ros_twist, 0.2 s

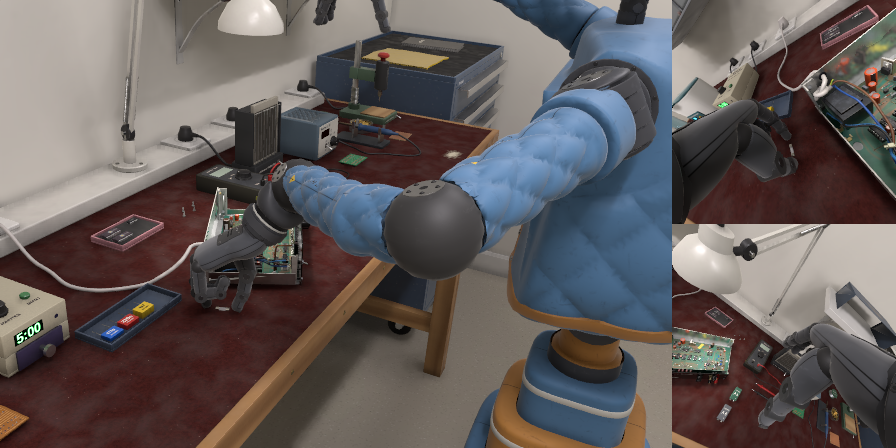R 498 19 375, 0 0 -100, 100 0 0, 96, tips 17 -13 122, 29 106 124, 6 107 125, -18 107 121. L 506 410 18, 0 0 -100, -88 -48 0, 16, tips 17 -24 124, 26 -69 125, 6 -44 75, -13 -40 67. Camera 31 1116 546, 36 -83 -42, -90 -42 7

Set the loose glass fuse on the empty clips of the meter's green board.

right_twist: {linear: {x: 0.000, y: 0.000, z: 0.000}, angular: {x: 0.00, y: 0.00, z: 0.00}}
right_gripper: {position: 0.096}
right_thumb: {thumb_x: 0.000, thumb_y: 0.000, thumb_z: 0.000}
right_index: {index_x: 0.000, index_y: 0.000, index_z: 0.000}
right_middle: {middle_x: 0.000, middle_y: 0.000, middle_z: 0.000}
right_ring: {ring_x: 0.000, ring_y: 0.000, ring_z: 0.000}
left_twist: {linear: {x: 0.000, y: -0.001, z: -0.007}, angular: {x: 0.00, y: 0.00, z: 0.00}}
left_gripper: {position: 0.016}
left_thumb: {thumb_x: 0.000, thumb_y: 0.000, thumb_z: 0.000}
left_index: {index_x: 0.000, index_y: 0.000, index_z: 0.000}
left_middle: {middle_x: 0.000, middle_y: 0.000, middle_z: 0.000}
left_ring: {ring_x: 0.000, ring_y: 0.000, ring_z: 0.000}
